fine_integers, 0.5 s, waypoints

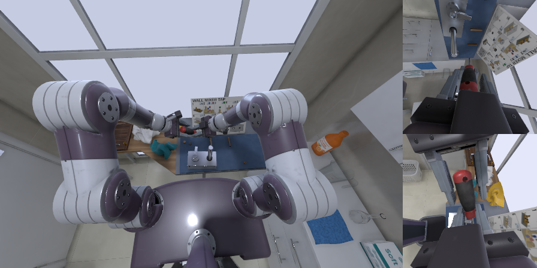R 396 -3 343, 19 70 -68, 96 -1 27, 27. L 391 31 369, 20 -66 -72, 97 1 25, 50. Base. Camera 11 -6 928, 54 -5 -84, -9 -100 0
39612,-333,34314,-17367,-19281,-10064,2719,39060,3129,36919,17881,16369,-4232,5039,0,0,0

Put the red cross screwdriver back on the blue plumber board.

39635,-379,34339,-17364,-19277,-10073,1632,38038,6495,40634,17931,16291,-4253,5039,-4,-2,-2
